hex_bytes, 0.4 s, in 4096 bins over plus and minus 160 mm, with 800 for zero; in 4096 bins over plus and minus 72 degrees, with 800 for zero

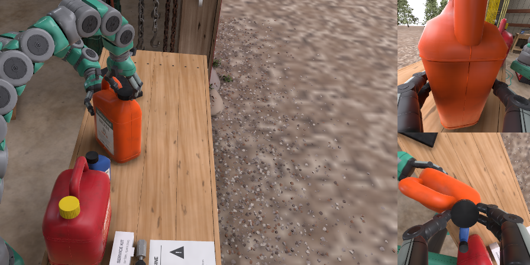R -154 839 1145, 7 99 14, 93 -2 -37, 42, tips 0 -29 145, 12 30 147, -12 30 146. L -232 992 1243, 47 27 -84, -87 -1 -49, 101, tips 0 55 147, 12 -63 148, -12 -62 148. Camera 1990, 7 65 75, 99 -11 0

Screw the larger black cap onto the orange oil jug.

7F87FB80283180D6929EE8007338268008B281E8008B782380080080180080080051F800800800800800800800800800
